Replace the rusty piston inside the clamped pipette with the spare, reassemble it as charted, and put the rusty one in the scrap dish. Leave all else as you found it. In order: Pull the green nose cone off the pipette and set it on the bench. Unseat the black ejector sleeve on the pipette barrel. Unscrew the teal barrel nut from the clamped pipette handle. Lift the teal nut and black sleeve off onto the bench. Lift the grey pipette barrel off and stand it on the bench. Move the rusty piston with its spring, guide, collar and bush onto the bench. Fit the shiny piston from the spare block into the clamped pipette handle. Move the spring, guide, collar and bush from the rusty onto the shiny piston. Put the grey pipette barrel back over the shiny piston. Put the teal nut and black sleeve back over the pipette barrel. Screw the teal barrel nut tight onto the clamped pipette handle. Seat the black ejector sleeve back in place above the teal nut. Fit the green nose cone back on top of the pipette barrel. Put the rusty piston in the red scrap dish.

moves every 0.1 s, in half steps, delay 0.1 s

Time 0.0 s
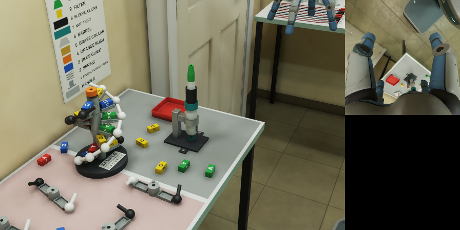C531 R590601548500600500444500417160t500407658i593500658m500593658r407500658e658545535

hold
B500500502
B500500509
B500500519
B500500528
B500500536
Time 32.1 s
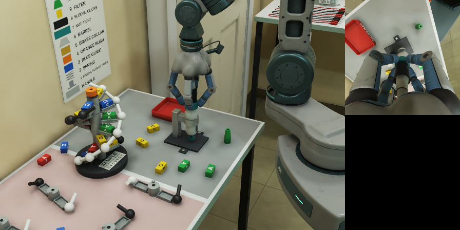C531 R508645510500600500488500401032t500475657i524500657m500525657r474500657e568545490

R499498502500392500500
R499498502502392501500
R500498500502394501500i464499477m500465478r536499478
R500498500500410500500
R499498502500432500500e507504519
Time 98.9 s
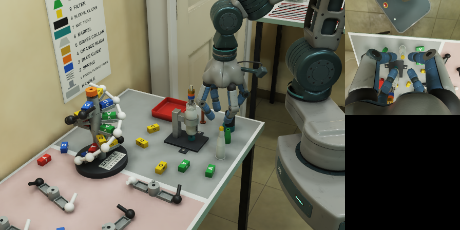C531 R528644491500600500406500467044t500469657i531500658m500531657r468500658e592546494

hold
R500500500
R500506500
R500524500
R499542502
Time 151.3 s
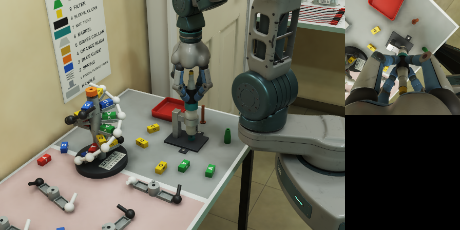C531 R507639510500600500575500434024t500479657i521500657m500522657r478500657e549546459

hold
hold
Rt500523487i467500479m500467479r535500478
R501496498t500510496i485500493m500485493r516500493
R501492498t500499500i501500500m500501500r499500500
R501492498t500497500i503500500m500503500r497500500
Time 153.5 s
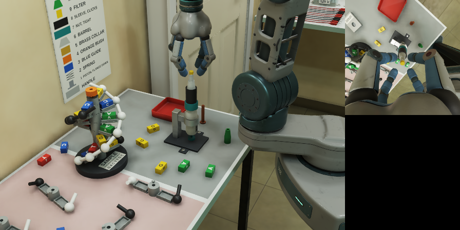C531 R508618510500600500577500436042t500470657i531500657m500530657r469500657e553546454

R542486501498414499500
R550496500500402500500e542512494
R553498499500398500500
R553500499500398500500
R550504500500398500500
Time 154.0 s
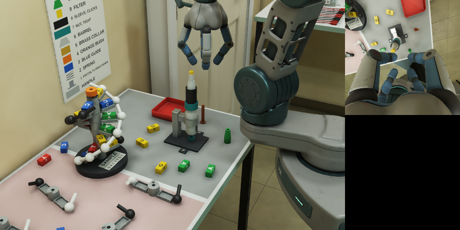C531 R519613510500600500600500508042t500470657i531500657m500530657r469500657e562549452

R550510500498398499500
R549518499498398499500e550520504
R539528499500398500500
R532538499500400500500
R522546500500400500500
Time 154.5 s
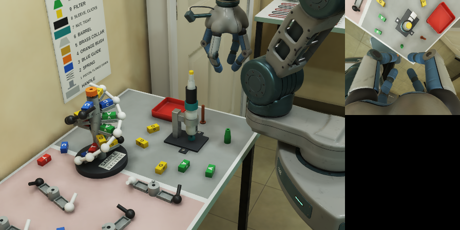C531 R531617510499600500552500585042t500470657i531500657m500530657r469500657e574554452

R514548500500398500500
R507550500500398500500
R503550499500400500500
R500540500500422500500
R500526500500448500500e522496529
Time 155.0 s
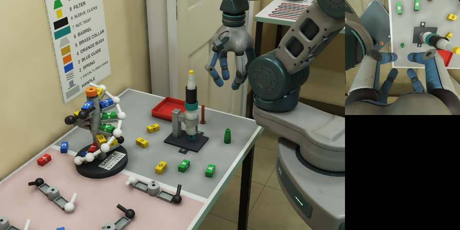C531 R535630510500600499462500593042t500470657i531500657m500530657r469500657e584555458

R500518500500462500500e541494551
R500516500500466500500e556488575
R502518501500466500500e545486570
R500520500500460500500e529486557
R498532499499438502500e520480564
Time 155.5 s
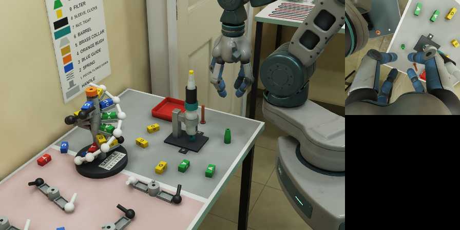C531 R535636510501600500429501570042t500470657i531500657m500530657r469500657e594553473

R500544500499414502500e510472571
R500550500499402502500e495472569
R499552497501398503500e485476559
R499552497501398503500e479484546
R500550500500400500500e474492533
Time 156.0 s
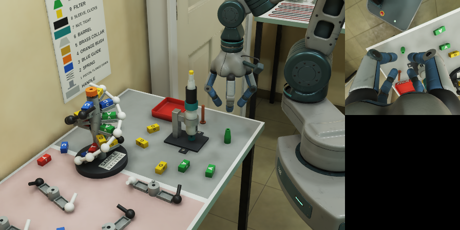C531 R535648510500600500400500501042t500470657i531500657m500530657r469500657e594547490

R498546499500408500500e474502521
R498538499501422503500e481506511
R501522498501452503500e492504504
hold
R500500500
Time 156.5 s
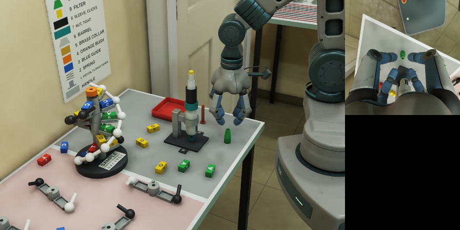C531 R535659510500600500425500434042t500470657i531500657m500530657r469500657e588546496

hold
R500502500
R498516499
R498532499
R498544499
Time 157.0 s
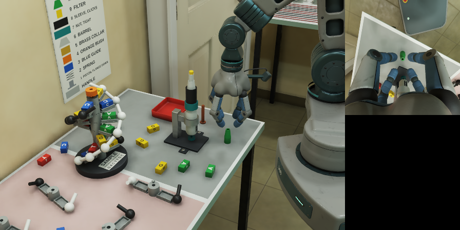C531 R535661510500600500426500433042t500470657i531500657m500530657r469500657e587547496

R498550499e463516512
R500552500e463518512
R500548500e463516512
R500536500e470512509
R500526500e478508507
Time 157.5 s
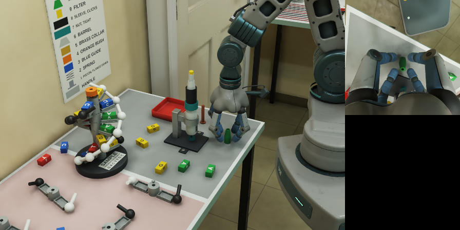C531 R535674510500600500426500433042t500470657i531500657m500530657r469500657e577550499

R501514498e489504505
Re498502499
hold
hold
Rt500505500i496500500m500495500r505500500
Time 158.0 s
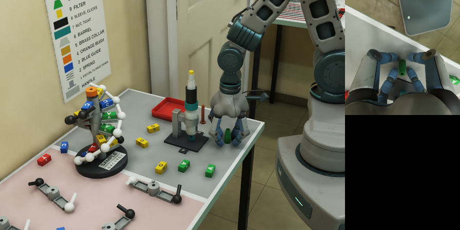C531 R535677509500600500426500433042t500470657i531500657m500530657r469500657e574552499

hold
Rt500505500i496500500m500495500r505500500
Rt500505500i496500500m500495500r505500500
Rt500505500i496500500m500495500r505500500
Rt500505500i496500500m500495500r505500500
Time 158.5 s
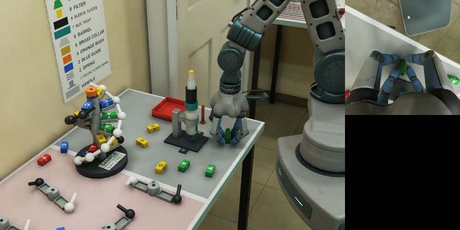C531 R535677509500600500426500433028t500477658i526500657m500524658r476500657e574552499

Rt500505500i496500500m500495500r505500500
Rt500505500i496500500m500495500r505500500
Rt500505500i496500500m500495500r505500500
Rt500501500i496500500m500499500r505500500
Ri496500500r500500499
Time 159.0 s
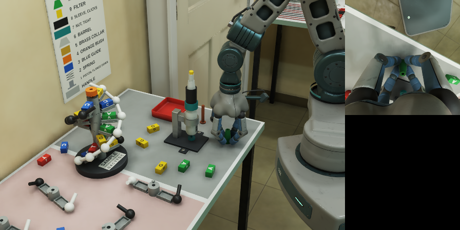C531 R535677509500600500426500433017t500483658i520500657m500519658r482500658e574552499

Ri496500500r500500499
Rt500507497i494500497m500490496r509500496
Rt500515492i482500489m500478488r523500488
R500496500t500519490i476500485m500472484r528500484
R500476500
R500450500500498500500
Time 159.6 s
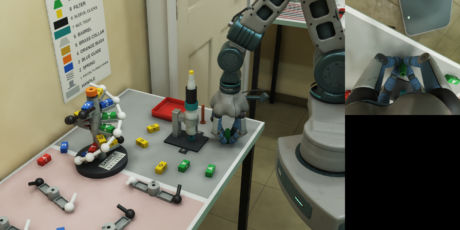C531 R535676509500600500426500433014t500485657i517500656m500517658r484500657e574551499

R499420502500494500500t500517491
R499400502500492500500t500518490i475500484m500472482r528500483
R500390500498492499500t500520488i472500481m500469479r531500480
R500388500498492499500t500522486i469500479m500466476r534500477
R500386500499494497500t500523485i468500477m500464475r535500475
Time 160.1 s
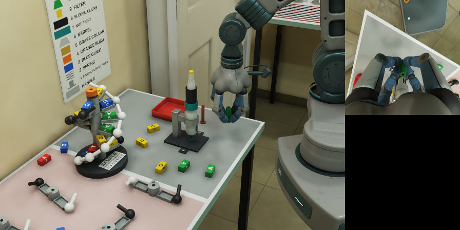C531 R535655510499600500429499430013t500485657i516500656m500517657r484500657e591547495

R500386500501494498500t500523486
R497386501501492498500
R493390500498492499500
R477400502498492499500
R456416502499492497500
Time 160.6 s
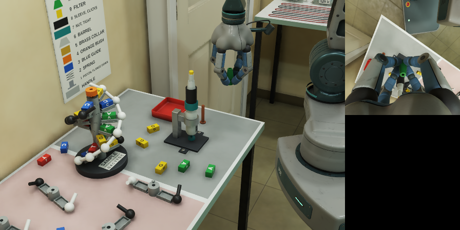C531 R534625510499600500434499425013t500485657i516500656m500517657r484500657e603547491

R427446502499492497500
R407474503500494500500
R402494503500494500500
R413506501500494500500
R442518500
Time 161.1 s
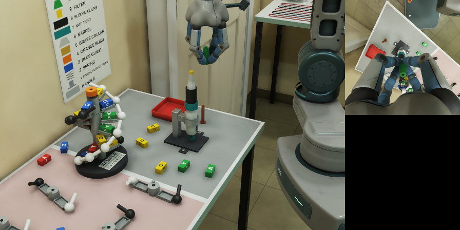C531 R516612510500600499439500421013t500485657i516500656m500517657r484500657e586546495

R473524501502498501500
R494516501
Rt500518490i475500484m499471481r528500482
R500500500t500516492i477500487m499473484r526500485
Rm499473484
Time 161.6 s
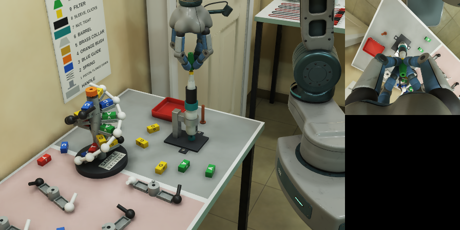C531 R508616510500600500440500420013t500485657i516500656m500517657r484500657e578547496

Ri477500486m499473484
R500502500
R500504500
R500508500
R500510500
